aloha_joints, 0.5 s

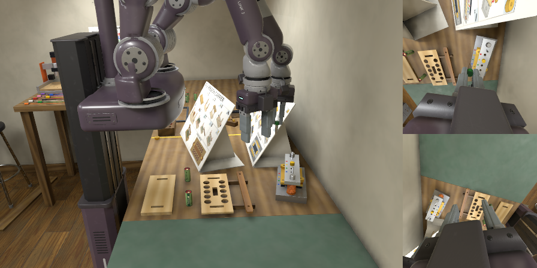R joints 2 6 37 115 0 22 61, 347 -199 1161, 1 0 -100, -89 -46 0, 55. L joints -17 37 28 83 0 33 92, 467 64 1100, -2 1 -100, 97 -26 -2, 14. Torso joints 948. Base. Camera 210 -966 1488, -1 92 -39, 100 -1 -3
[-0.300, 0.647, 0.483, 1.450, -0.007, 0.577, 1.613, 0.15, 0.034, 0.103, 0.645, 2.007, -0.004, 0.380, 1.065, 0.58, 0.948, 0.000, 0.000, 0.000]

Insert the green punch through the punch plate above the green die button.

[-0.380, 1.057, 0.371, 1.066, 0.000, 0.651, 1.691, 0.08, 0.035, 0.101, 0.645, 2.009, -0.001, 0.380, 1.062, 0.58, 0.948, 0.000, 0.000, 0.000]
